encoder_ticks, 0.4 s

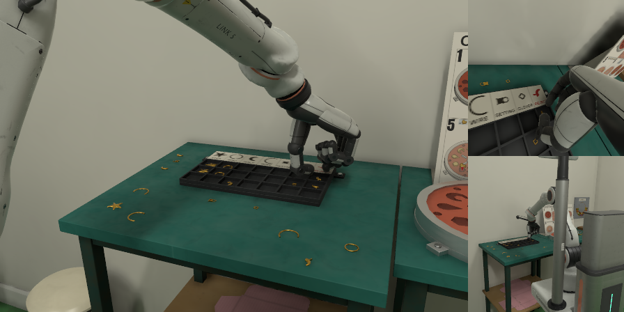R joints 0 23 93 -42 39 48, 758 -49 870, 5 6 -100, 82 -57 1, 8, tips 24 47 155, 25 89 157, 9 62 102, -14 57 88, -31 58 80. Torso joints 374. Base. Camera 16 -345 1198, 78 53 -34, 56 -83 -2
2053,2315,3102,1569,2495,2594,8,24,47,155,25,89,157,9,62,102,-14,57,88,-31,58,80,374,0,0,2048

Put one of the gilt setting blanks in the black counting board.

1947,2414,2947,1430,2704,2841,7,24,46,155,24,87,157,9,62,105,-14,56,94,-31,57,83,374,0,0,2048
